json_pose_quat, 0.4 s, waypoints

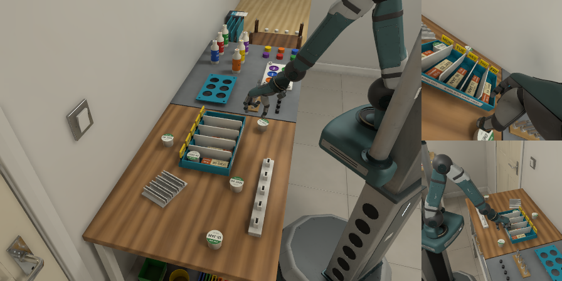R 405 255 111, -1 10 -100, 89 46 4, 35, tips 15 12 124, 15 81 126, 6 43 74. Base. Camera -370 969 866, 63 -41 -65, -55 -83 -1
{"arm": {"position": [0.405, 0.255, 0.111], "rotation": [0.029, -0.520, -0.853, -0.041], "gripper": 0.035, "thumb": [0.015, 0.012, 0.124], "index": [0.015, 0.081, 0.126], "middle": [0.006, 0.043, 0.074]}, "base": [0.000, 0.000, 0.000]}

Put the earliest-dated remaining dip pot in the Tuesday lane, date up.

{"arm": {"position": [0.411, 0.199, 0.071], "rotation": [0.025, -0.553, -0.833, -0.018], "thumb": [0.015, 0.012, 0.125], "middle": [0.006, 0.043, 0.075]}}
